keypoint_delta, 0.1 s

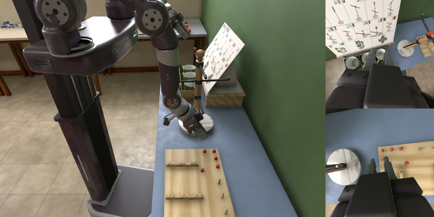R 138 576 617, 55 83 3, 5 1 -100, 26. L 115 334 1134, 63 71 -33, -46 -1 -89, 26. Base. Camera 686, -2 58 81, 100 4 0

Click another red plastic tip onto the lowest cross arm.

R511532490508496490501496490 L500500500500500500500500500 B500500500
